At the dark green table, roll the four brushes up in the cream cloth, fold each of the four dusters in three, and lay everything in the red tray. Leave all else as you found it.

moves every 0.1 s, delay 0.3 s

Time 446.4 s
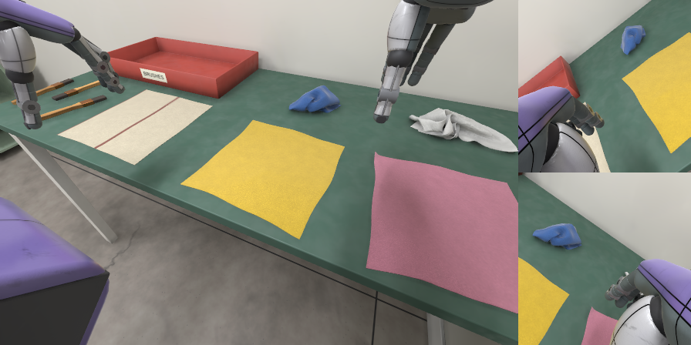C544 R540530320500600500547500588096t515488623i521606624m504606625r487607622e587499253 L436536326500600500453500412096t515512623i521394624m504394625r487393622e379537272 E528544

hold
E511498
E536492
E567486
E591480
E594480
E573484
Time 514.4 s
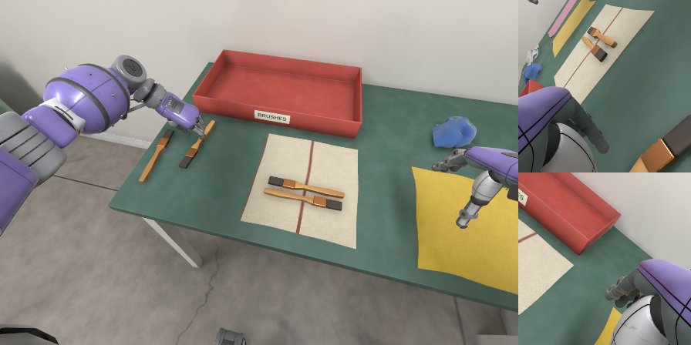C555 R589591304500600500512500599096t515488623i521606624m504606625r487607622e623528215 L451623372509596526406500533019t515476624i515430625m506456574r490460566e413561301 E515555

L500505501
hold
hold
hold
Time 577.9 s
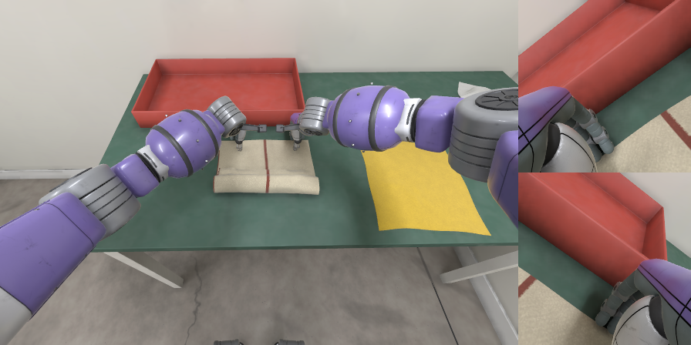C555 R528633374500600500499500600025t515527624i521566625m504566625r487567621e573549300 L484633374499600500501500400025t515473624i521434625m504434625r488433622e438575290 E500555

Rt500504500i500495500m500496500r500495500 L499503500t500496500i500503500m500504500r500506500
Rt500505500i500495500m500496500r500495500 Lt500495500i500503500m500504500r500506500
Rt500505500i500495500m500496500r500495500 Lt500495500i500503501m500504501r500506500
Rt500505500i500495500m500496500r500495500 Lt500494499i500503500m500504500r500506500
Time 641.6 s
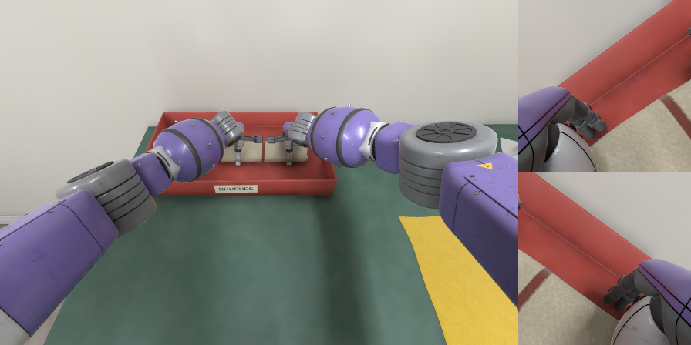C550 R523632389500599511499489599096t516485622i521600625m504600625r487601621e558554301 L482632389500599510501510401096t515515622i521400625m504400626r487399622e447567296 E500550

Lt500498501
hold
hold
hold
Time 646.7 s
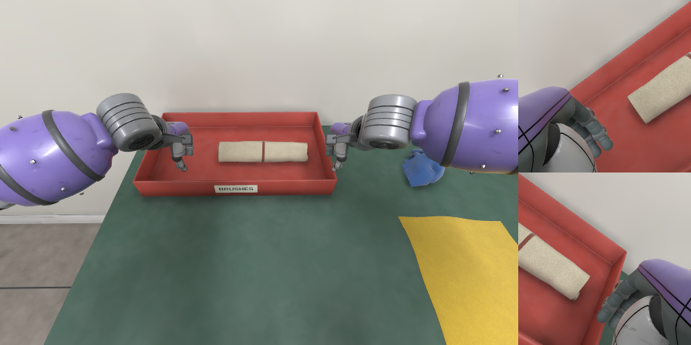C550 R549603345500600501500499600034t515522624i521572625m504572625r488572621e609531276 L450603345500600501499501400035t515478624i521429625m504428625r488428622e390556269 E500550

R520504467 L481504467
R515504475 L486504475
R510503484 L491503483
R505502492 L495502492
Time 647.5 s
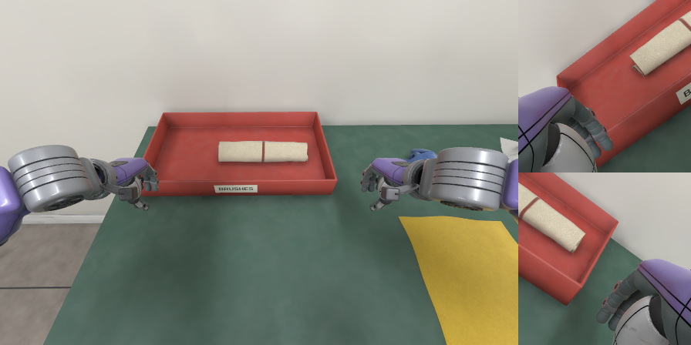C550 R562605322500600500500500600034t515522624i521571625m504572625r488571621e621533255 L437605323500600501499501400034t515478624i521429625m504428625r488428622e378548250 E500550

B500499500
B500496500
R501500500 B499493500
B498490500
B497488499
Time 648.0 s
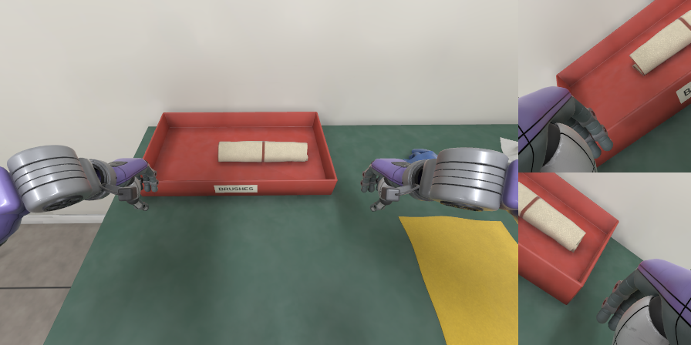C550 R562605322500600500500500600034t515522624i521571625m504572625r488571621e621533255 L437605323500600500499500400034t515478624i521429625m504428625r488428622e379547250 E500550

B497485499
B496482499
B496480500
B496478500
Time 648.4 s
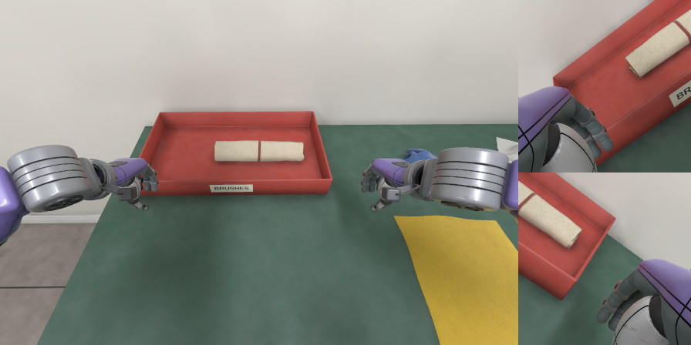C550 R562605322500600500500500600034t515523624i521571625m504572625r488571621e622533255 L437605323500600500499500400034t515478624i521429625m504428625r488428622e379547250 E500550

B495475499
B494472499
B494470499
B494468499
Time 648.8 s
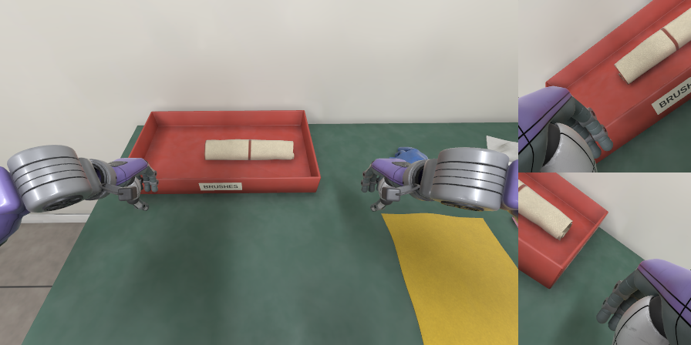C550 R562605322500600500500500600034t515523624i521571625m504572625r488571621e622533255 L437605323500600500499500400034t515478624i521429625m504428625r488428622e380547250 E500550

B494467499
B493465499
B493464499
B492463499
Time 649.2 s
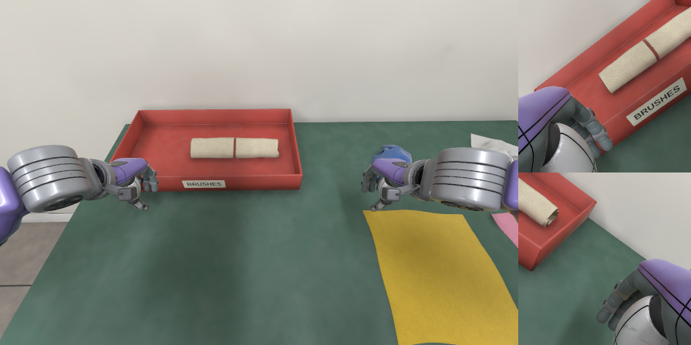C550 R562605322500600500500500600034t515523624i521571625m504572625r488571621e622533255 L437605323500600500499500400034t515478624i521429625m504428625r488428622e380547250 E500550

B492461499
B492460499
B492460499
B492459499
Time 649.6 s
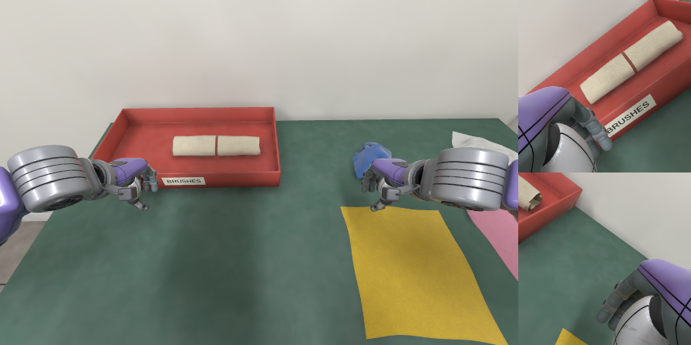C550 R562605322500600500500500600034t515523624i521571625m504572625r488571621e621533255 L437605323500600500499500400034t515478624i521429625m504428625r488428622e378547250 E500550

L500500500 B492458498
B492459498
B491458499
B491459499
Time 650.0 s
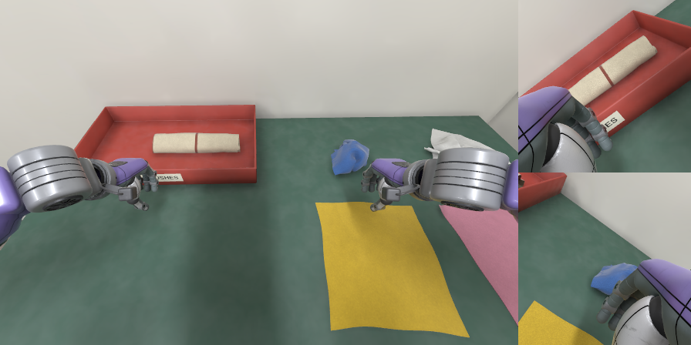C550 R562605322500600500500500600034t515523624i521571625m504572625r488571621e623533255 L437605323500600500499500400034t515478624i521429625m504428625r488428622e381547250 E500550

B492460499
B492459499
B492460499
B492461498
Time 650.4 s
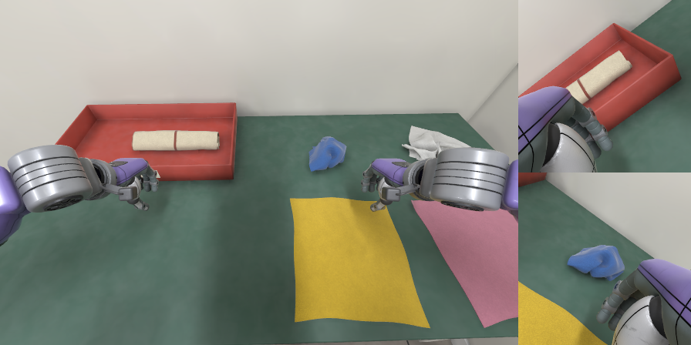C550 R562605322500600500500500600034t515523624i521571625m504572625r488571621e620533255 L437605323500600500499500400034t515478624i521429625m504428625r488428622e378548250 E500550

B493463498
B493465499
B493466499
B494467499
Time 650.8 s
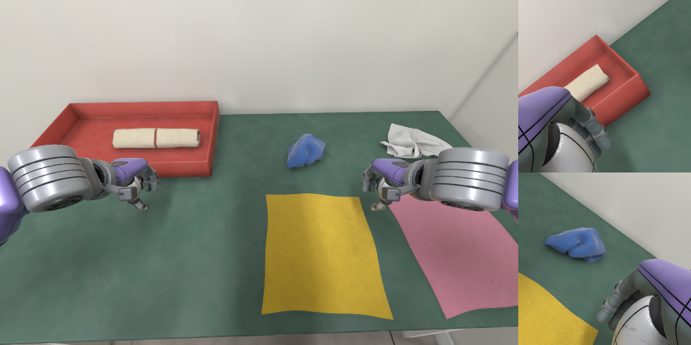C550 R562605322500600500500500600034t515523624i521571625m504572625r488571621e622533255 L437605323500600500499500400034t515478624i521429625m504428625r488428622e380548250 E500550

B494469499
B494471500
B494473499
B495475499
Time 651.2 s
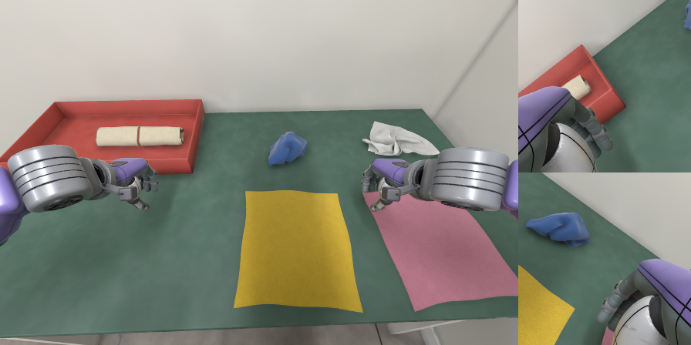C550 R562605322500600500500500600034t515523624i521571625m504572625r488571621e622533255 L437605323500600500499500400034t515478624i521429625m504428625r488428622e380548250 E500550

B496477499
B496480500
B497483500
B497486500
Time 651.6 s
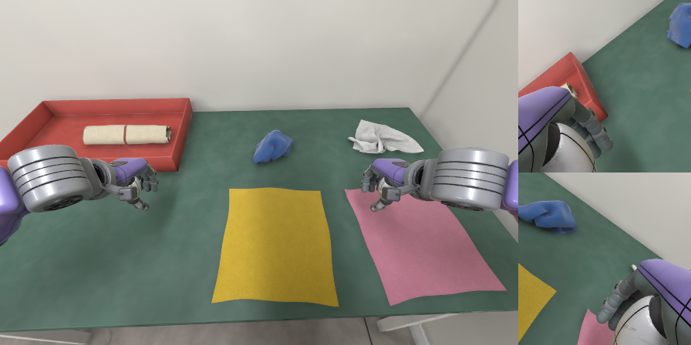C550 R562605322500600500500500600034t515523624i521571625m504572625r488571621e622533255 L437605323500600500499500400034t515478624i521429625m504428625r488428622e379548250 E500550

B498488499
B498491499
B499494500
hold
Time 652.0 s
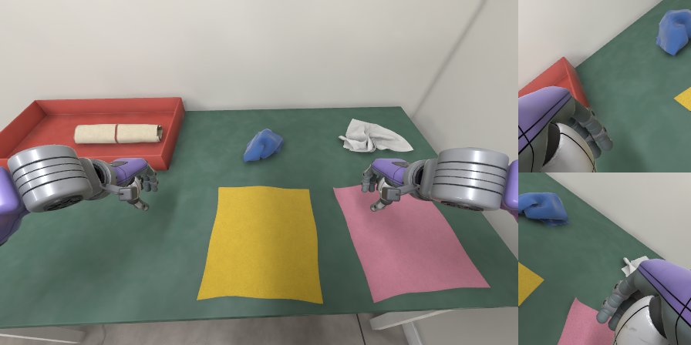C550 R562605322500600500500500600034t515523624i521571625m504572625r488571621e621533255 L437605323500600500499500400034t515478624i521429625m504428625r488428622e378548250 E500550

hold
hold
E501505
E500517
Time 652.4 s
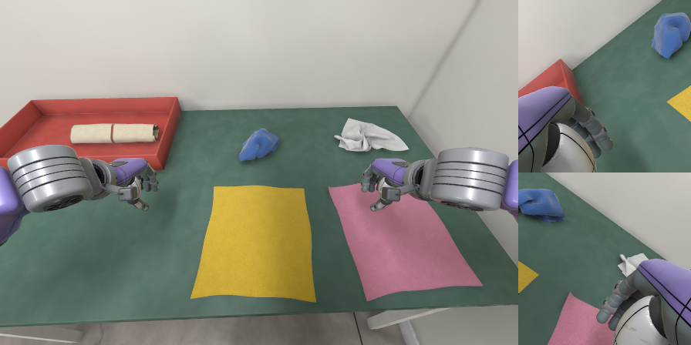C550 R562605322500600500500500600034t515523624i521571625m504572625r488571621e620533255 L437605323500600500499500400034t515478624i521429625m504428625r488428622e378548250 E500550

E500527
E500525
hold
hold
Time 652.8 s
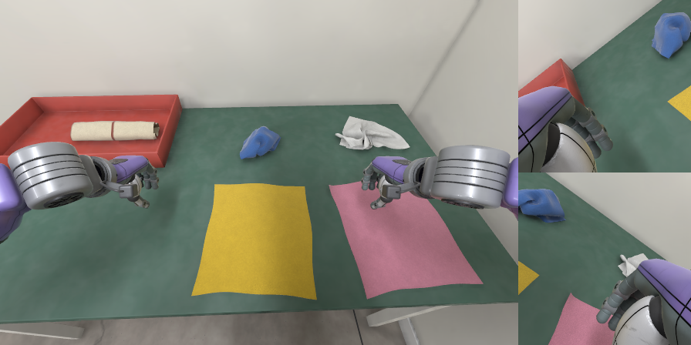C551 R562605322500600500500500600034t515523624i521571625m504572625r488571621e621532255 L437605323500600500499500400034t515478624i521429625m504428625r488428622e378547250 E500551

hold
hold
hold
hold
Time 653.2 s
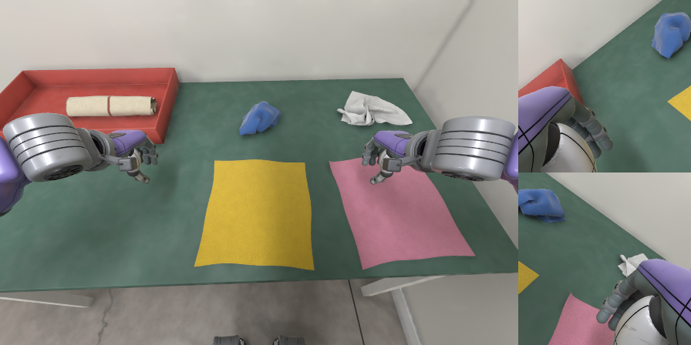C556 R562603324500600500500500600034t515523624i521571625m504572625r488571621e621531257 L437603325500600500499500400034t515478624i521429625m504428625r488428622e378546252 E500556

R493500499 L507500499
R484500498 L515500498
R475501496 L524501496
R469502495 L529502495
R466503495 L532504494
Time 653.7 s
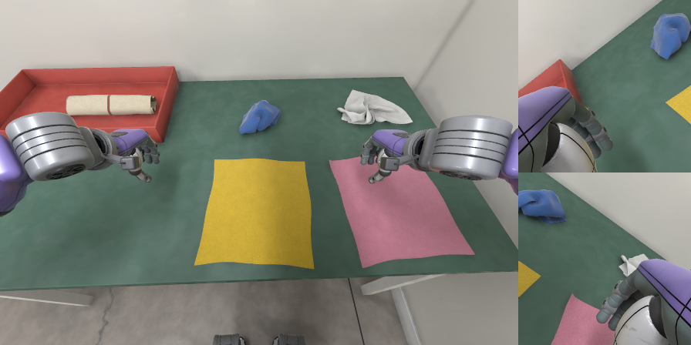C556 R559603323500600500500500600034t515523624i521571625m504572625r488571621e620531259 L440603324500600500499500400034t515478624i521429625m504428625r488428622e379547253 E500556

R466505494500501500500 L531505494
R466506493e480507531 L531506493
R468507492e479507529 L530507493500501500500
R468508491e477510527 L530509492
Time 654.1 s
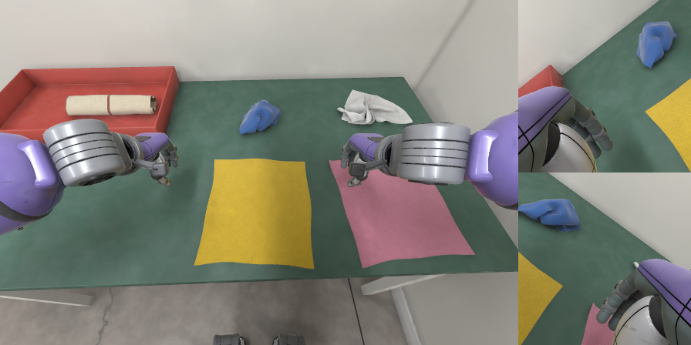C556 R546604321500600500501500600034t515523624i521571625m504572625r488571621e614534270 L452605322500600500499500400034t515478624i521429625m504428625r488428622e385556260 E500556

R469511490e476514525 L529511491
R470514489500501501500e475516523 L528513489
R474517487 L523516488
R480520484 L518520485
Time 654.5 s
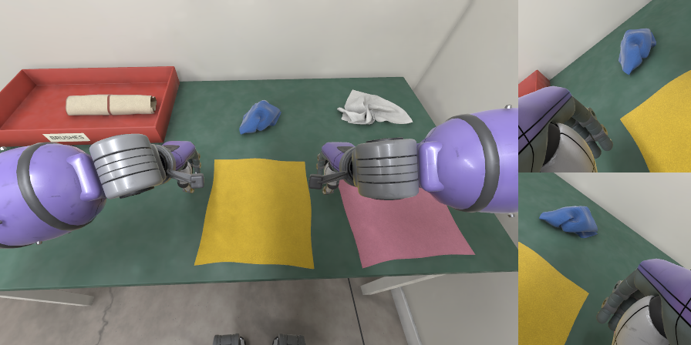C556 R532608317500600500501500600034t515522624i521571625m504572625r488571621e604538282 L465608319500600500498500400034t515478624i521429625m504428625r488428622e393564267 E500556

R486524483500501500500 L512524483500501500500e507513496
R493528483 L506527484e502509492
R498529484 L502528486
R500529486 L500529487
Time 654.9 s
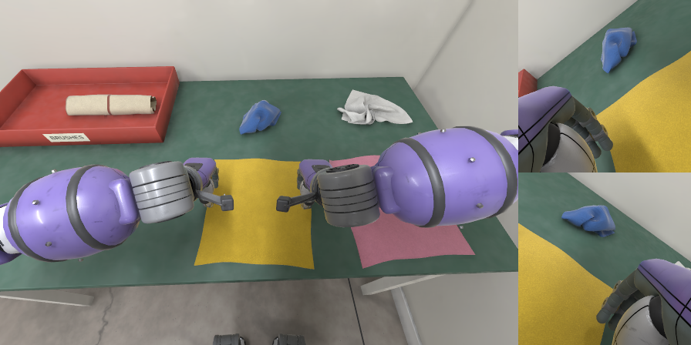C556 R524615312500600500502500600034t515522624i521571625m504572625r488571621e598544287 L472615313500600500498500400034t515478624i521429625m504428625r488428622e398570267 E500556

R500525489e495514497 L500525489
R500520491 L500520491500501500500
R500513494 L499513495
R500507497 L499507497
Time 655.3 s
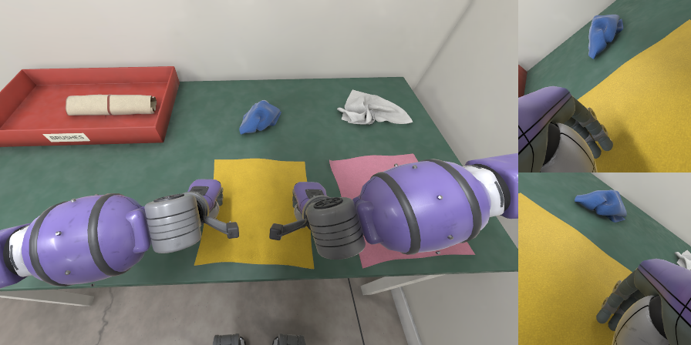C556 R523628305500600500503500600034t515522624i521571625m504572625r488571621e594555286 L473628307500600500497500400034t515478624i521429625m504428625r488428622e399575262 E500556

hold
hold
hold
L500501500
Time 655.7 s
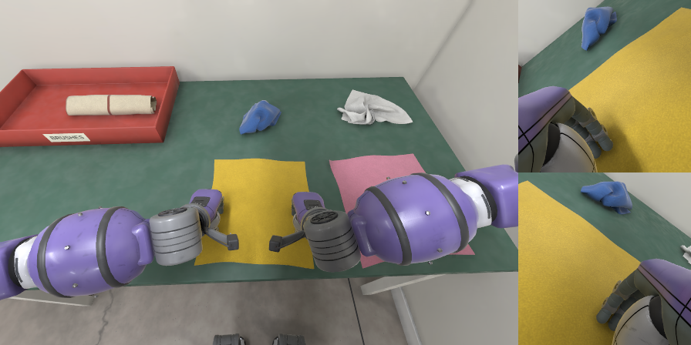C556 R523632304500600500503500600034t515522624i521571625m504572625r488571621e593557285 L473632305500600500496500400034t515478624i521429625m504428625r488428622e399576261 E500556

R500502500 L500502500
R500503500 L500503500
R500504500 L500503500
R500503500 L500503500
R500503500 L500504500
R500504500 L500504500
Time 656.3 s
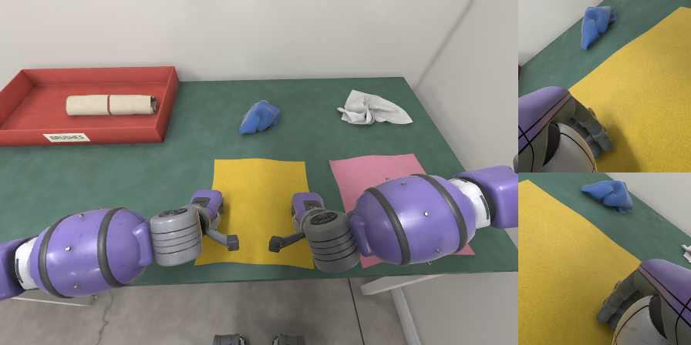C556 R523632304500600500503500600034t515522624i521571625m504572625r488571621e593557285 L473632306500600500496500400034t515478624i521429625m504428625r488428622e399576260 E500556

L500504500499500500500
hold
Rt501500501m500499500 Lt500500501i500499501
Ri501500500
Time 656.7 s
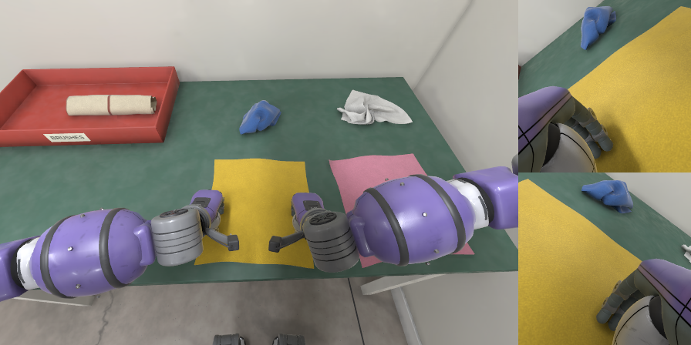C556 R523633304500600500503500600034t515522624i521571625m504572625r488571621e593558286 L473633306500600501496501400034t515478624i521429625m504429625r488428622e399577261 E500556

R501503500t501504500i500495500m500495500r500496500 Lt500495500i500504500m500504500r500505500
Rt501505500 Lt500494500i500505500
Ri500495500m500495500r500496500 L499503500i500505500m500505500r500505500
Rt500504500i500495500m500496500r500496500 Lt501494500i500505500m500504500r500505500
R501502501t500504500i500495500m500495500r500496500 L499502500t501494500i500505500m500504500r500505500
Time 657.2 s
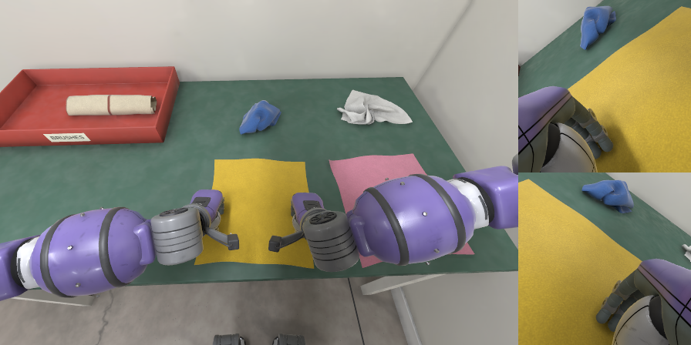C556 R523633304500600500503500600032t515523624i521570625m504570625r488570621e593557286 L473633306500600500496500400033t514478625i521430626m504430625r488429622e399577261 E500556

Rt500505500i500495500m500495500r500496500 Lt500494500i500505500m500504500r500505500
Rt500505500i500495500m500495500r500496500 L500503500t500494500i500506500m500504501r500505500
Rt500505500i500495500m500495500r500496500 Lt500494499i500506499m500504500r500505500
R500503500t500505500i500494500m500495500r500496500 Lt500493499i500507499m500505500r500505500
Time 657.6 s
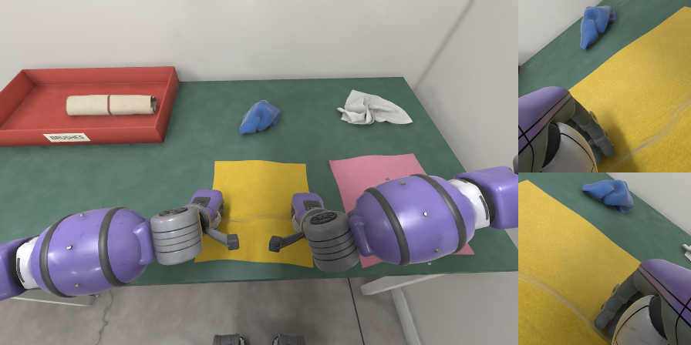C556 R523633304500600500503500600022t515527624i521563625m504563625r488565621e593557285 L473632306500600500496500400021t515472625i521436626m504436625r488436622e399576261 E500556

Rt500505500i500494500m500495500r500496500 Lt500493499i500507499m500506499r500506500
Rt500505500i500494500m500495500r500496500 Li500502500m500505500r500506500
Rt500506500i500494499m500495500r500496500 Lt500496500m500505500r500506500
Rt500506500i500494499m500495500r500496500 L499503499t500496500i500498500m500504500r500506500
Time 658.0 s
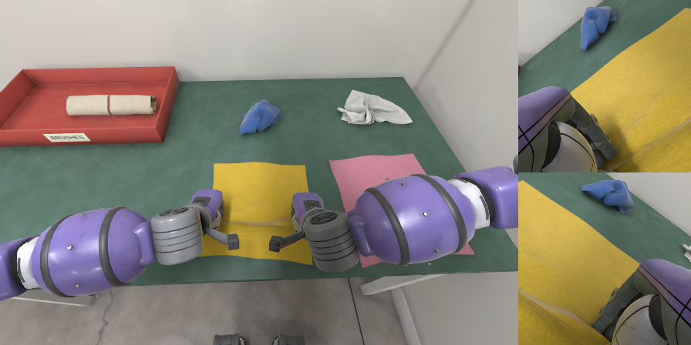C556 R523633304500600500503500600009t515532625i521556626m504556625r488559621e593557285 L473632306500600501496501400010t515465625i521440626m504442625r488443622e399577261 E500556

Rt500506500i500495499m500495500r500495500 Lt500496500m500505500r500505500
Rt501509497i499495498m500497498r500493500 Lt500495500m500505500
R501503500t503525490i498485494m501492496r500494500 Li500502500m500501500r500499499
Rt505539480i497478489m501488493 Lt502482493i500510497m500505497r500499499
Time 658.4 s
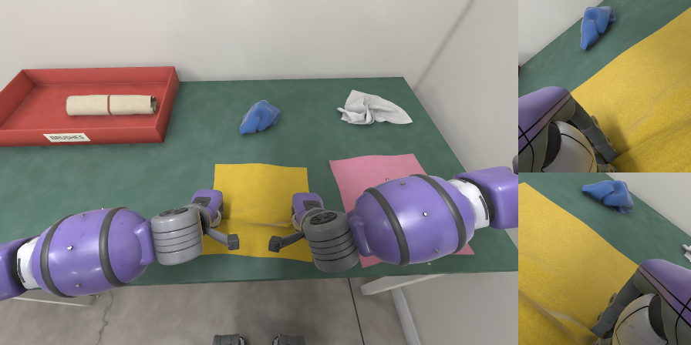C556 R523632304499600500503500600000t515536625i521551626m504551626r488554621e593557286 L473632306500600501496501400002t515461625i521442625m504447626r487451622e399577261 E500556

Rt506543477i498476487m501487493 Lt504469485i499518493m501510495
Lt505460477i498523489m501514493
Ri497475487
Lt504463478
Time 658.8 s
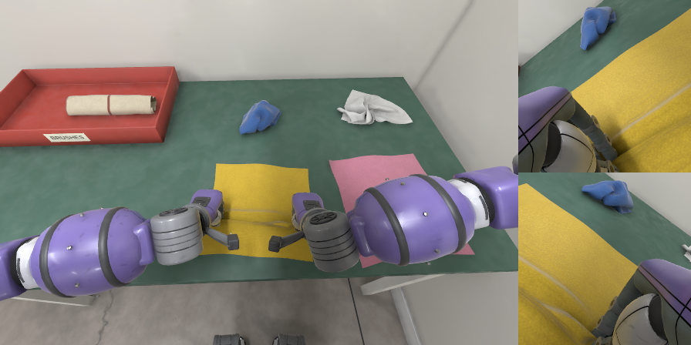C556 R523632304499600500503500600000t514537625i520549625m504550626r487548622e593557285 L473632306500600500496500400000t516460625i521443626m504447626r487452621e399577261 E500556

R501503500 Lt503462478i497523489r500501500
Rm501489494
Li497524489
hold
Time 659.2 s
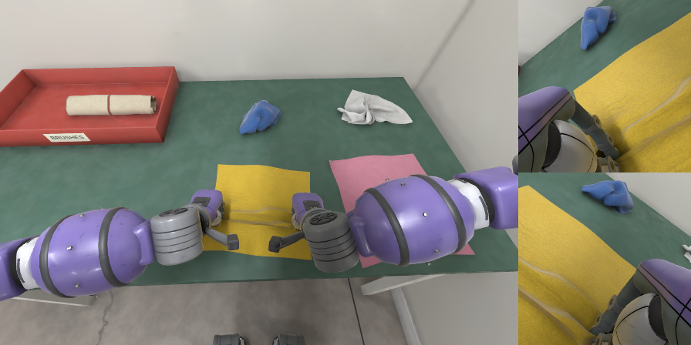C556 R523633304500600500503500600000t515539625i521550626m504548625r487547621e593558285 L473632306500600500496500400000t517457624i522443626m502453624r487452621e399577260 E500556

R501504500
hold
R501503500
hold
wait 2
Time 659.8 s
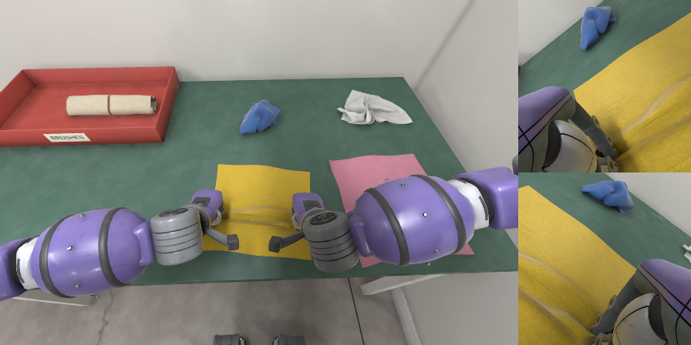C556 R523633304499600500503500600000t515539625i521551626m503548625r487547621e593558285 L473632306501600500496501400000t517457624i522443626m502452624r487453621e399577260 E500556

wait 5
R501499501499501499500 L499499501499500501500
R502493502498501499500 L499494502498500501500
R501487505497501500500m502489494 L500488505497500501500
R501482507496501500500 L501483507496500500500
R501481509496501500500 L501481510495501500500
R501482512496501500500 L501482512495501500500
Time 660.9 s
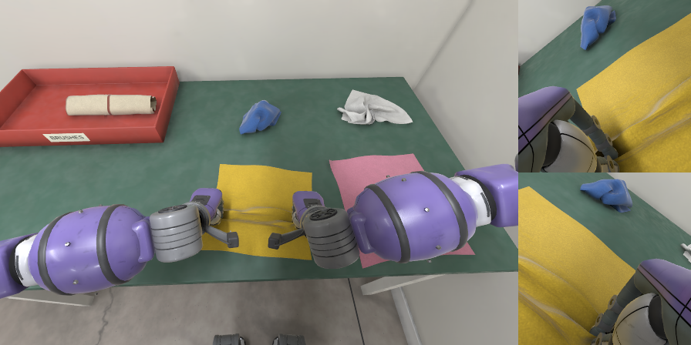C556 R523631304500600499504501600000t515540625i521551626m503548625r487547621e593557285 L473631306500600499496499400000t517456624i522442626m502453624r487453621e399576261 E500556

R501485513495501500500e502483505 L501484513495501501500
R502486514494501500500e502482505 L502484515495500501500
R502487515495501500500e502484505 L502486517495500500500
R502489515495501500500 L502489518494501500500
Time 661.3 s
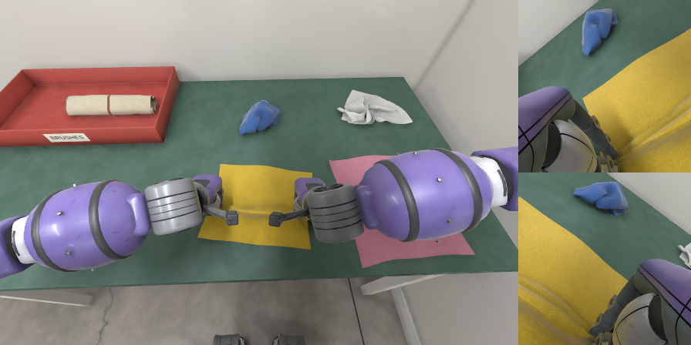C556 R524623309500600492506508599000t515540625i521551626m504548625r487547621e595550287 L474623311499600491495491401000t517456624i522442626m502453624r487453621e400573267 E500556

R502492518494500500500 L501492519494501500500
R502496519494500501500 L502495521494501501500
R502500519494501501500 L502500521494501501500
R503502520493501501500 L502502522494500500500e511494515
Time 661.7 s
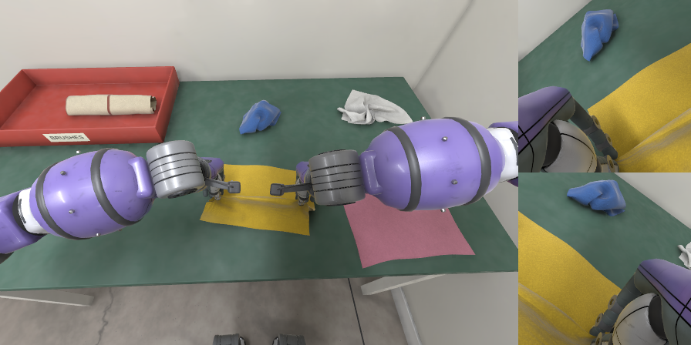C556 R524618315500599483507517598000t515540625i521551626m504548625r487547621e595544289 L474617318499599483494483402000t517456624i522442626m503454623r487453621e403570273 E500556

R502503520493501500500 L502504522493500500500
R502504520494501500500 L502504521493501500500
R502505519494501500500 L502505521494501500500
R502506519493500501500 L501505521494501501500
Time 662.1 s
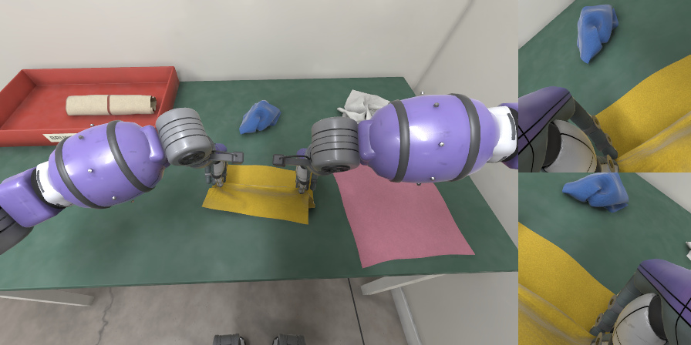C556 R525618323498597474508526596000t515540625i521551626m504548625r487547621e594542291 L475618327498596474494474404000t517456624i522442626m503454623r487453621e408568280 E500556

R502507519493500501500 L501507521493501501500
R502509519493501501500 L502509521492501501500
R503511518492501501500e487501508 L502512519492500501500
R502512517492501501500 L502513518493500501500
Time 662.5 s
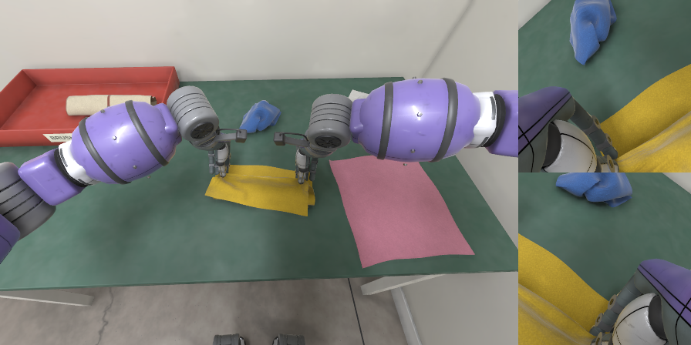C556 R526620331497593464508536593000t515540625i521551626m504548625r487547621e590542293 L476620335497593464493464407000t517456624i522442626m503454623r487453621e414568285 E500556

R502511515493501500500 L501513515494501500500
R502512512494501500500 L501512513494501500500
R502509509496500500500 L501509510496500500500
R501506506498500500500 L501506506498500501500
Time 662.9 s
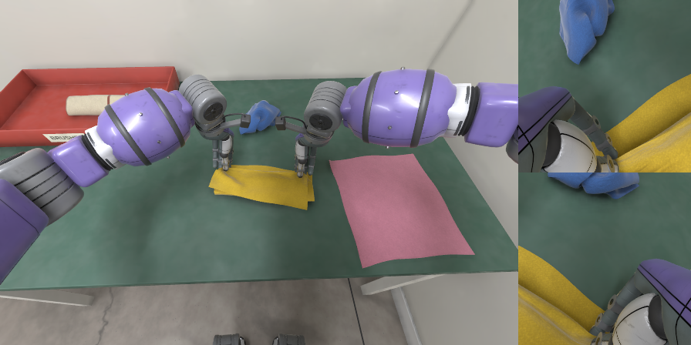C556 R527625337496589454509546588000t515540625i521551626m504548625r487547621e585544296 L477625342495589454492454412000t517456624i522442626m503454623r487453621e422567290 E500556

R501503503499500500500 L500504503
hold
R500500500 L499501500500500500500
hold
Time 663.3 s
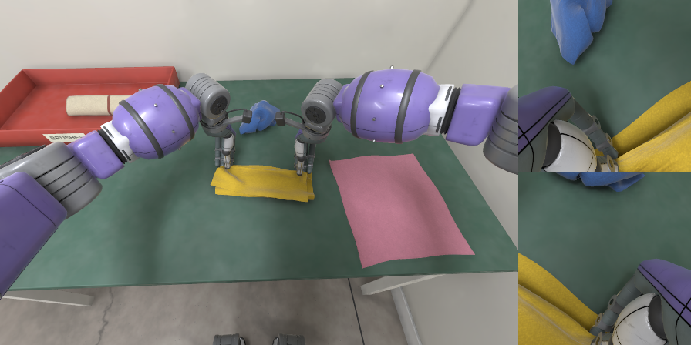C556 R527628340495586450509550586000t515540625i521551626m504548625r487547621e581546297 L477628345495586450492450414000t517456624i522442626m503454623r487453621e427567292 E500556

hold
R501501501 L501501501
R501503502499500500500 L501502502499500500500
R502505503 L502503503
R502505503499500501500 L502504504498500500500
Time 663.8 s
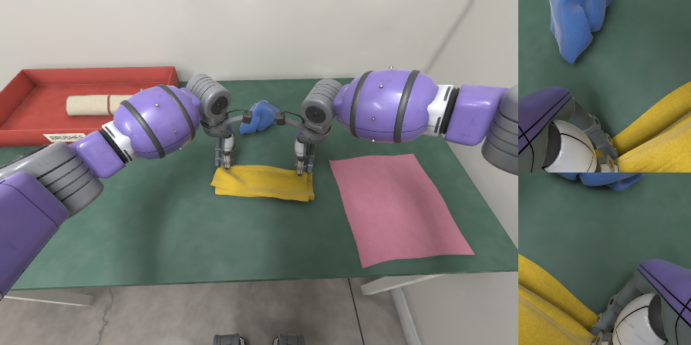C556 R527628340495587450509550586000t515540624i521551626m504548625r487547621e581546297 L477628345495586450492450414000t517456624i522442626m503454623r487453621e427567292 E500556

R502504503498500501500 L503505504
R502504503 L503504503499501500500
R501504503 L502503503
L501502502499500500500
